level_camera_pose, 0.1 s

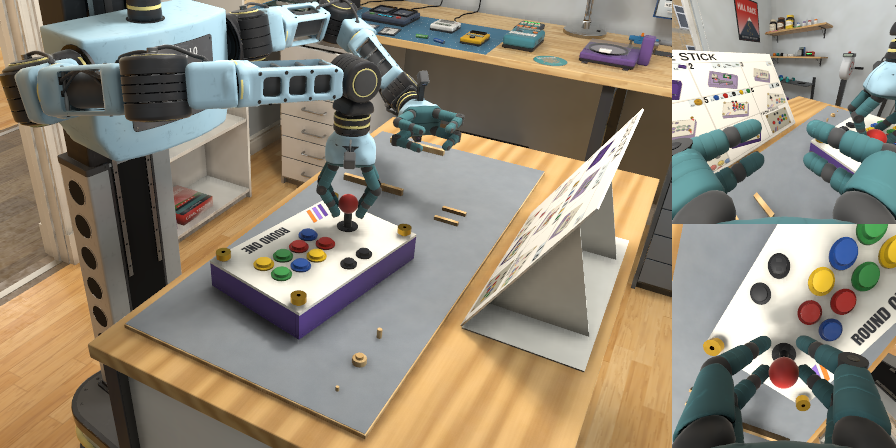R 39 562 993, 0 100 -8, -100 0 4, 25, tips 18 -21 131, 19 20 131, -19 22 131, -19 -23 132. L 203 501 1134, 21 7 -97, -98 -1 -21, 39, tips 18 28 112, 19 -28 112, -19 -27 112, -19 27 112. Base. Camera 679, 2 52 86, 100 -3 0
R510640498500600492400500504025t500500500i500500500m500500500r500500500 L551625534521507403402499479039t500500500i500500500m500500500r500500500 B500500500

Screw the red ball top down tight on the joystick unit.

R507641499495600493420500560025i500501500m500489497r500510498 L551625534521507403402500479039m500499500
